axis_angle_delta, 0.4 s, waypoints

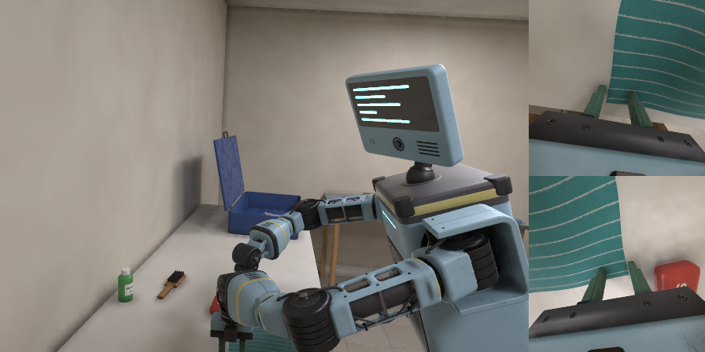R 539 -108 13, -1 0 -100, 100 4 -1, 40. L 533 111 13, -3 0 -100, -100 -4 3, 40. Base. Camera 374 1017 662, 11 -98 -16, -99 -12 6

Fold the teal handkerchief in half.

right position: 0.0 0.0 -0.3
left position: 0.0 0.0 -0.3; gripper: 4.0
base: 0.0 0.0 0.0
